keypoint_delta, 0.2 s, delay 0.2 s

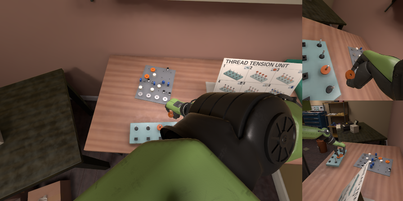R 107 680 283, 3 100 3, -65 0 76, 18, tips 15 23 124, 15 68 126, 7 44 64, -10 43 57. Base. Head -40 62. Camera 785, 0 88 47, 100 0 0

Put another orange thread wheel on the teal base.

R507498459492499517504499486t501507499i501493499m500500500r500500500 B500500500 E500500
